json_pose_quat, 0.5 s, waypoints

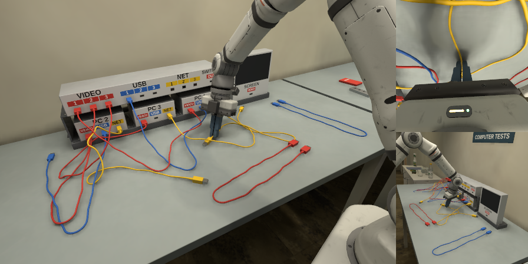R 578 -62 17, -7 30 -95, -98 -22 0, 3. Camera 141 381 412, 65 -55 -53, -67 -74 -5
{"arm": {"position": [0.578, -0.062, 0.017], "rotation": [0.096, -0.770, 0.618, 0.122], "gripper": 0.003}}

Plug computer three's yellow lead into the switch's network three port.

{"arm": {"position": [0.583, -0.090, 0.031], "rotation": [0.115, -0.659, 0.735, 0.105], "gripper": 0.000}}
